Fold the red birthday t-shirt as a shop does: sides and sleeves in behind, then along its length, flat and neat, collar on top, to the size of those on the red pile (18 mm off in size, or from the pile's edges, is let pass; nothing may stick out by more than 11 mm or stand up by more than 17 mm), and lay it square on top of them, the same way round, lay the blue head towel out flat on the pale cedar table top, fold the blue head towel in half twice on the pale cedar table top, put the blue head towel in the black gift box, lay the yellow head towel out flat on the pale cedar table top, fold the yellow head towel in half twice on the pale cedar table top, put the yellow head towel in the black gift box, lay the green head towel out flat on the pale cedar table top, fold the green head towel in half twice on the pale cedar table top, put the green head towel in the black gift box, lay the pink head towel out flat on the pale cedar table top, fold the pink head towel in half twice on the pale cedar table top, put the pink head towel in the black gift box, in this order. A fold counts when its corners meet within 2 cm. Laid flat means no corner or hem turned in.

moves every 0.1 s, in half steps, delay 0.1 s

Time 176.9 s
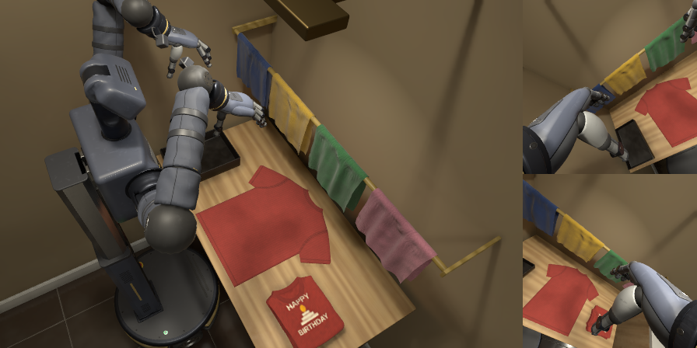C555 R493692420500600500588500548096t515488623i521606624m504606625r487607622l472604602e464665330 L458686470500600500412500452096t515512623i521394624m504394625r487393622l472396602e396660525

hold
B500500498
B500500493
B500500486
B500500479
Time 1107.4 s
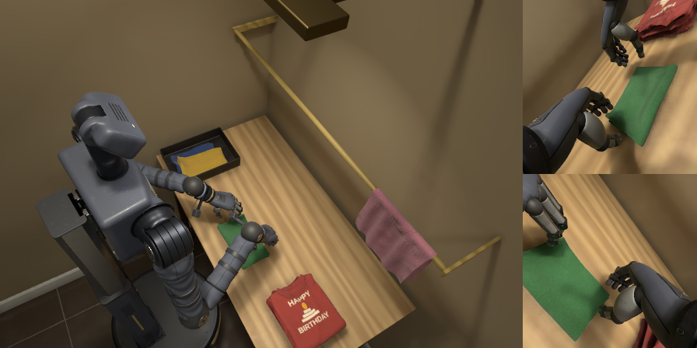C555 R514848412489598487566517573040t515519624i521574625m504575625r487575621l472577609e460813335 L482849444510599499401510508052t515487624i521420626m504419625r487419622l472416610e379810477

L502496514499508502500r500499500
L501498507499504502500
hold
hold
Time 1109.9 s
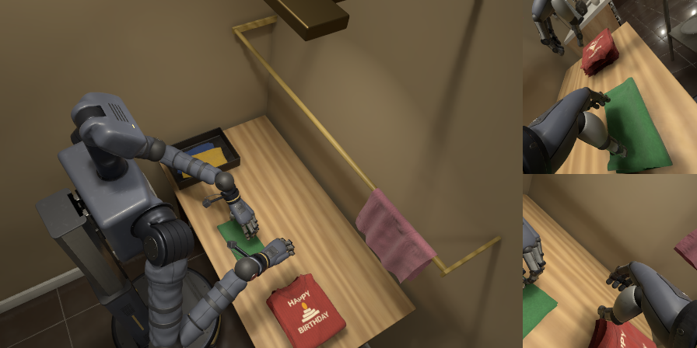C555 R530821390529592526569461561045t515517624i521577625m504577625r487577621l472579609e443800307 L495851430502600499438502578096t515509624i521398625m504398626r487397622l472399604e412799487

R525466489519504478500 L501524489500518500500m500498500
R523470493519504478500 L498536490500514500500i500497499
R520480496515502483500 L498538495500508500500t500501500
R512488499510502487500 L498532499
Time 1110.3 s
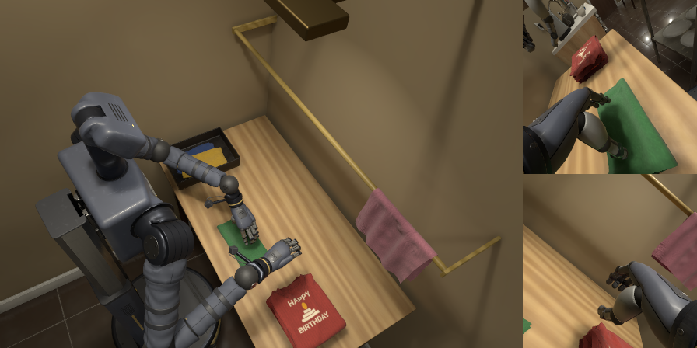C555 R535814388542583536563444554045t515517624i521577625m504577625r487577621l472579609e440798306 L495856427501600499448502585096t515510623i521400626m504395625r487395622l472397603e414798486

R506494501507500490500 L500526500
R502498501506500492500 L500518500500500500500
L500508500
L500502500
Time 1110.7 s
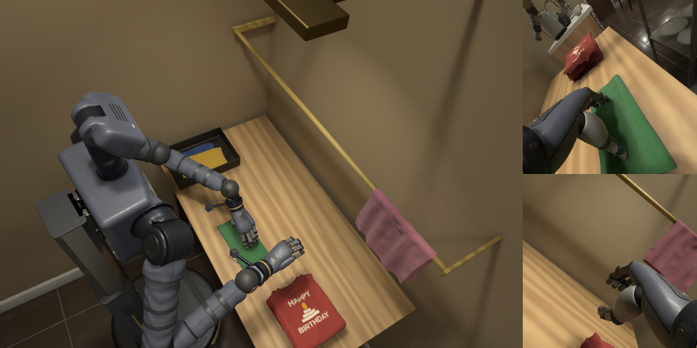C555 R537812388549577541559436549045t515517624i521577625m504577625r487577621l472579609e439798305 L495862427501600499449502586096t515511624i521398625m504395625r487395622l472397603e415800484

hold
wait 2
L500502500
L500506500
L500506500
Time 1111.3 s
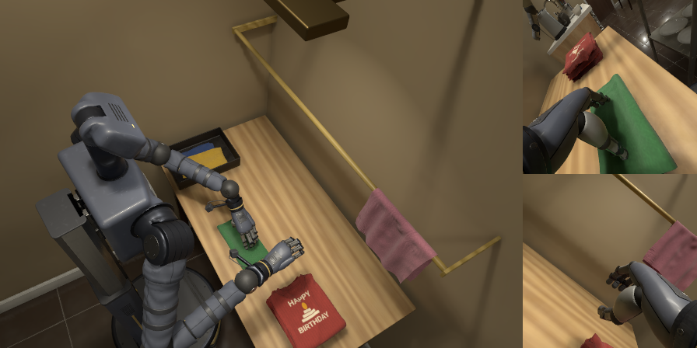C555 R537812388549577541559436549045t515517624i521577625m504577625r487577621l472579609e439798305 L495863427501600499449502586096t515511624i521398625m504395625r487395622l472397603e415800483

L499506502
L498506499
L498506499
L500506500
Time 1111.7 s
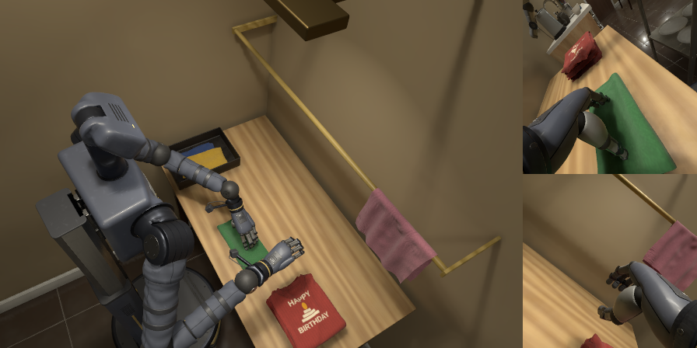C555 R537812388549577541559436549045t515517624i521577625m504577625r487577621l472579609e439798305 L495864427501600499449502586096t515511623i521398625m504395625r487395622l472397603e414800483

L500506500
L500506500
L499508502
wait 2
L498506504500498500500t500498501i500497499
L498506510500494500500
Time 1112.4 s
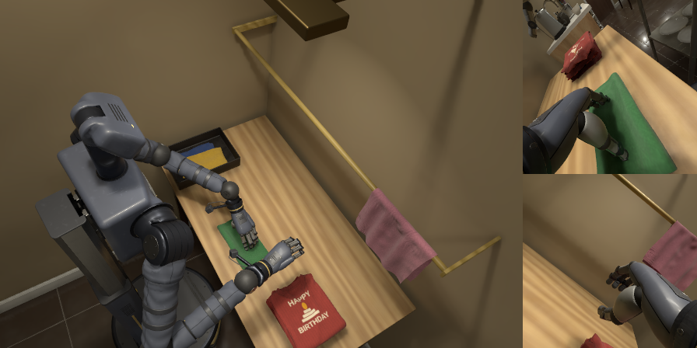C555 R537812388549577541559436549045t515517624i521577625m504577625r487577621l472579609e439798305 L495864427501600499449502586096t515512623i521398625m504396625r487395622l472397603e414800483

L497506516500488500500
L495506524499484502500i500499500m500501500
L495506531499478502500
L492506536500474500500
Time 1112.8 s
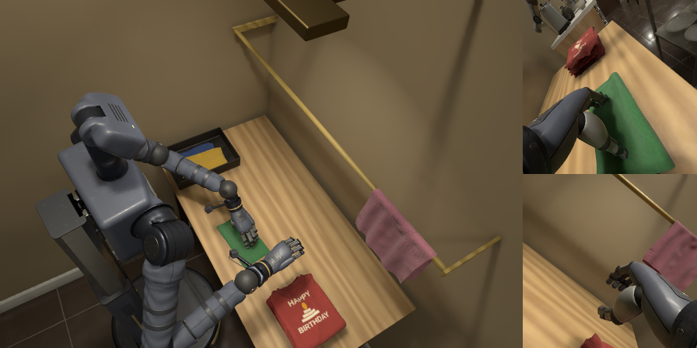C555 R537812388549577541559436549045t515517624i521577625m504577625r487577621l472579609e439798305 L495864430501600499442502582096t515509624i521396625m504395625r487395622l472397603e412801484

L489506539500472500500m500502500
L487506538500470500500t501501500
L485506537500470500500
L482506538500470500500t501502499
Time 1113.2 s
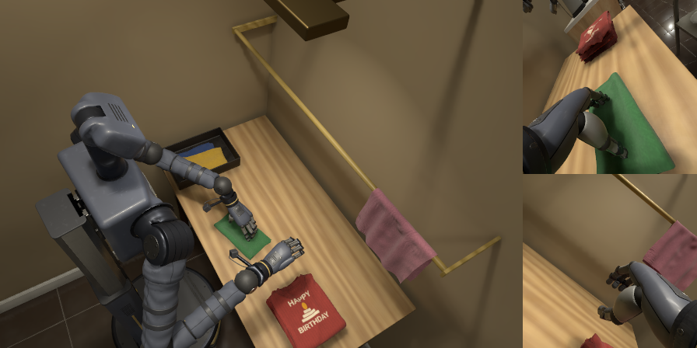C555 R537812388549577541559436549045t515517624i521577625m504577625r487577621l472579609e439798305 L493864438501600499425501567096t515509624i521395625m504396625r487395622l472397603e403803486

L481508535500470500500
L481506535500470500500
L479506535500470500500
L476506533500470500500
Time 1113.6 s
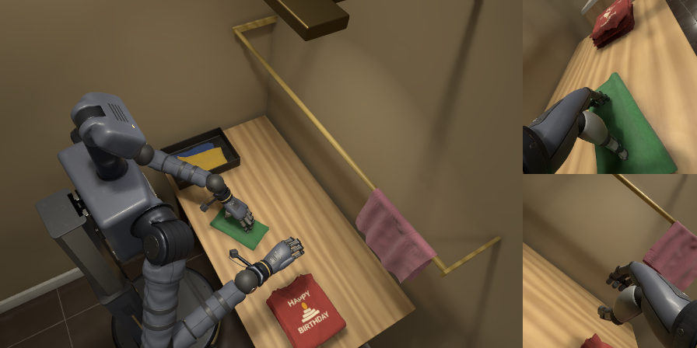C555 R537812388549577541559436549045t515517624i521577625m504577625r487577621l472579609e439798305 L490864444502600500414502551096t515511623i521395625m504396625r487395622l472397603e396804486

L474508532500472500500
L474508532500472500500
L473508529500470500500
L470508526500470500500t499500500
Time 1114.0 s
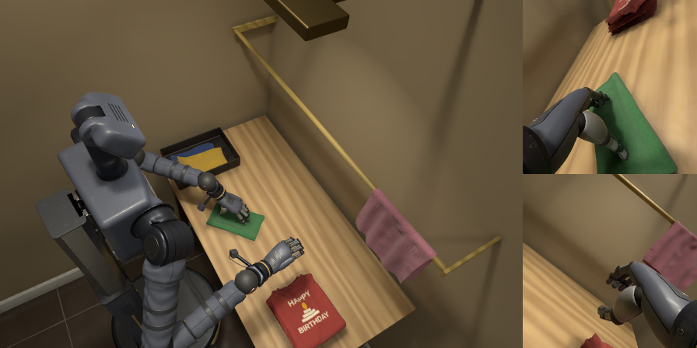C555 R537812388549577541559436549045t515517624i521577625m504577625r487577621l472579609e439798305 L485864450502600499405502533096t516511623i521395625m504396625r487395622l472397603e387807484

L468508525500470500500
L467508524502470501500
L468506522502470501500
L467506520500470500500t501500500m499501501
